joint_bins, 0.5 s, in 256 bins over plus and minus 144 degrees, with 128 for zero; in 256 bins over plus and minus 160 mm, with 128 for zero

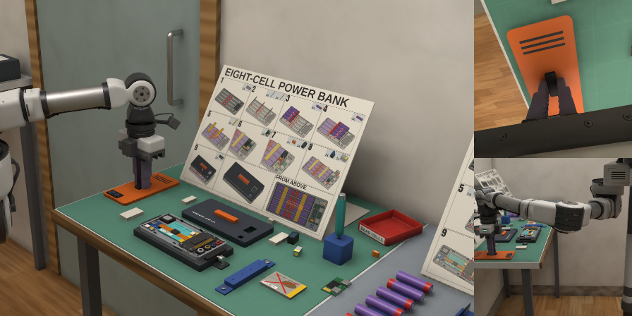R joints -86 95 83 103 84 96 147, 649 283 870, 0 0 -100, 27 -96 0, 15. Torso joints 537. Base. Camera 132 -912 1466, 51 77 -38, 84 -53 3

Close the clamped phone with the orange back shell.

129 132 125 130 123 130 115 0 128 128 128 128
